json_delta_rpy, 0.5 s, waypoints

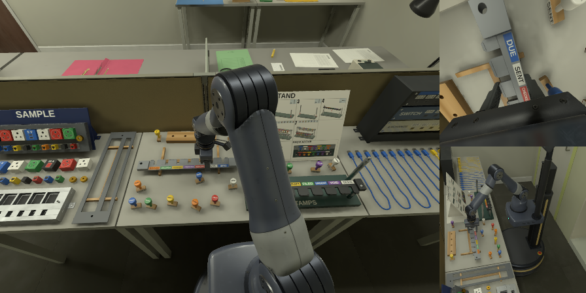R 504 176 32, 0 0 -100, -100 1 0, 51. Head -3 50. Camera 19 150 717, 64 -3 -77, -5 -100 0

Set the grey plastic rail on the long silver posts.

{"arm": {"position": {"x": -38.6, "y": 4.5, "z": 128.7}, "rotation": {"roll": 0.1, "pitch": -0.3, "yaw": -32.7}, "grip": 0.38}, "head": {"pan": -0.1, "tilt": 0.0}}
